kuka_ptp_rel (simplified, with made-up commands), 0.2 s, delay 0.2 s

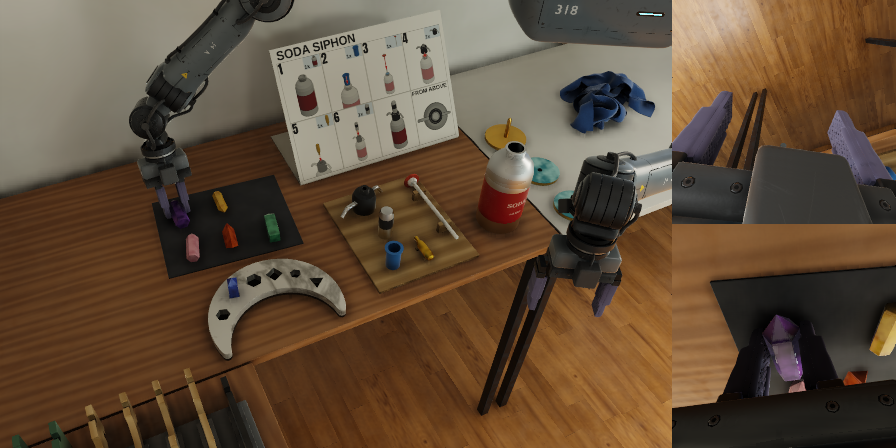R joints 18 79 -102 41 12 47 69, 171 -789 800, 25 16 -96, -53 85 0, 30. L joints 23 -4 -51 93 37 -109 15, 448 -44 940, 12 -3 -99, -1 -100 3, 94. Torso joints 503. Base. Camera 1109 -351 1781, -69 -7 -72, -10 99 0

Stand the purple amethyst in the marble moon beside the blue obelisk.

R: PTP_REL {A1 -0.51, A2 3.91, A3 -0.28, A4 6.80, A5 4.74, A6 -5.36, A7 -5.98}
R: GRIP(17.2)
L: PTP_REL {A1 -0.04, A2 0.11, A3 -0.01, A4 0.12, A5 0.00, A6 -0.05, A7 0.00}
